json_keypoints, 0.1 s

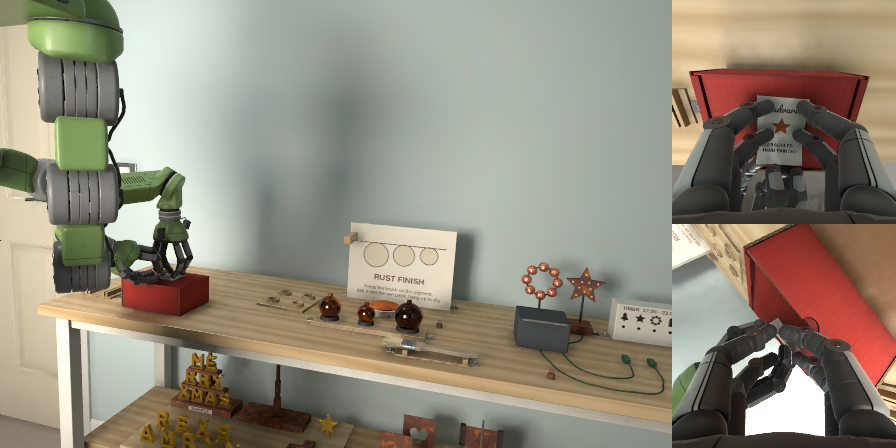R 561 -27 105, 77 -37 -52, -20 64 -74, 1, tips 19 -15 146, 18 2 143, -18 17 147, -18 -15 147. L 622 -41 94, 5 -1 -100, -10 -100 0, 23, tips 19 21 147, 18 -18 147, -18 -19 146, -18 18 146. Base. Camera -642 -789 477, 96 21 -16, 22 -97 5
{"right": {"points": [468.1, 16.5, 167.5, 562.7, -34.2, 112.8, 558.5, -20.7, 97.0], "thumb": [18.6, -14.7, 146.1], "index": [18.4, 2.5, 143.3], "middle": [-18.4, 16.7, 147.4], "ring": [-18.4, -14.6, 146.7]}, "left": {"points": [615.6, -40.7, 214.2, 619.5, -62.8, 94.3, 623.8, -20.1, 94.3], "thumb": [18.6, 20.5, 146.9], "index": [18.4, -18.4, 146.7], "middle": [-18.4, -19.2, 146.2], "ring": [-18.4, 18.3, 146.3]}, "base": [0.0, 0.0, 0.000]}

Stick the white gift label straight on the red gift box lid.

{"right": {"points": [465.7, 17.5, 165.9, 562.4, -33.9, 115.6, 558.3, -18.8, 97.8], "thumb": [18.6, -14.0, 146.0], "index": [18.4, 4.7, 142.9], "middle": [-18.4, 15.0, 146.6], "ring": [-18.4, -14.0, 146.7]}, "left": {"points": [613.9, -38.9, 200.5, 616.7, -63.8, 80.5, 621.7, -14.5, 80.6], "thumb": [18.6, 22.0, 147.7], "index": [18.4, -23.0, 148.5], "middle": [-18.4, -20.6, 147.5], "ring": [-18.4, 19.2, 146.7]}, "base": [-0.1, -0.1, 0.000]}
